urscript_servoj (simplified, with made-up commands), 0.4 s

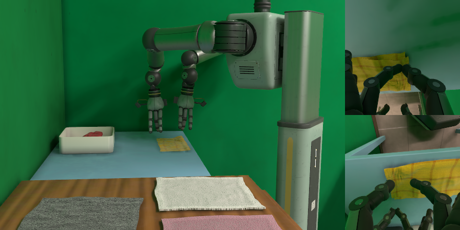R joints 89 29 -104 113 -71 -12 43, 463 -78 70, 10 9 -99, -63 78 0, 26, tips 0 -23 145, 23 102 129, 0 21 147, -23 101 131. L joints 91 -2 -113 62 -69 17 -85, 568 -30 58, -9 -5 -100, 49 -87 0, 0, tips 0 8 145, 23 -90 139, 0 -7 147, -23 -89 140. Torso joints 718. Base. Camera -614 1600 425, 55 -82 -15, -83 -56 0
right: servoj([1.5466, 0.4994, -1.8187, 1.9690, -1.2377, -0.2148, 0.7576])
right: rq_move(202)
right: set_thumb([0.000, -0.023, 0.145])
right: set_index([0.023, 0.102, 0.129])
right: set_middle([0.000, 0.021, 0.147])
right: set_ring([-0.023, 0.101, 0.131])
left: servoj([1.5919, -0.0338, -1.9789, 1.0888, -1.2045, 0.2983, -1.4776])
left: rq_move(255)
left: set_thumb([0.000, 0.008, 0.145])
left: set_index([0.023, -0.090, 0.139])
left: set_middle([0.000, -0.007, 0.147])
left: set_ring([-0.023, -0.089, 0.140])
set_torso([0.718])
set_base([0.000, 0.000, 0.0000])

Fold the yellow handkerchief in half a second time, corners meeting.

right: servoj([1.5495, 0.4524, -1.8174, 1.9828, -1.2486, -0.2209, 0.8192])
right: rq_move(169)
right: set_thumb([0.000, -0.031, 0.145])
right: set_middle([0.000, 0.029, 0.147])
right: set_ring([-0.023, 0.103, 0.129])
left: servoj([1.6004, 0.0624, -1.9398, 1.2434, -1.2141, 0.2413, -1.3939])
left: rq_move(179)
left: set_thumb([0.000, 0.030, 0.145])
left: set_index([0.023, -0.102, 0.130])
left: set_middle([0.000, -0.029, 0.147])
left: set_ring([-0.023, -0.102, 0.129])
set_base([0.000, 0.000, 0.0003])
